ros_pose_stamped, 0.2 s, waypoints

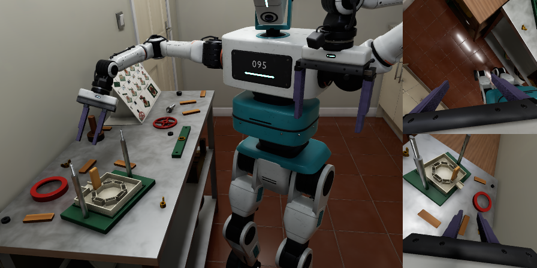R 494 -474 127, 59 10 -80, 59 -72 35, 43. L 295 265 304, 0 0 -100, 0 -100 0, 128. Base. Camera 991 491 641, -67 -59 -46, -63 77 -7
right_pose: {position: {x: 0.4939, y: -0.4738, z: 0.1265}, orientation: {x: 0.875, y: 0.365, z: 0.309, w: 0.074}}
right_gripper: {position: 0.0427}
left_pose: {position: {x: 0.2945, y: 0.2646, z: 0.3039}, orientation: {x: 1.000, y: 0.001, z: 0.000, w: 0.001}}
left_gripper: {position: 0.1280}
base: {forward: 0.0000, left: 0.0000, turn_left: 0.000}

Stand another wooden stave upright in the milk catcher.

right_pose: {position: {x: 0.4743, y: -0.5133, z: 0.0732}, orientation: {x: 0.879, y: 0.237, z: 0.409, w: -0.065}}
left_pose: {position: {x: 0.2950, y: 0.2646, z: 0.3037}, orientation: {x: 1.000, y: 0.000, z: 0.000, w: 0.000}}
base: {forward: -0.0007, left: 0.0000, turn_left: 0.000}
